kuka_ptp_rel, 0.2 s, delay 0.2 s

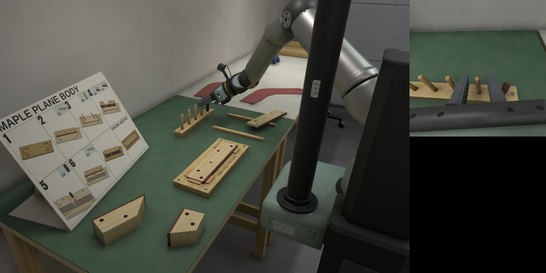R joints -54 55 -5 84 100 40 52, 391 650 883, -11 83 -55, 99 13 0, 30. Torso joints 516. Camera -656 66 1365, 77 42 -47, 48 -88 1

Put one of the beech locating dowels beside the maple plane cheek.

PTP_REL {A1 -0.01, A2 0.11, A3 0.02, A4 -0.10, A5 0.01, A6 -0.04, A7 0.00}
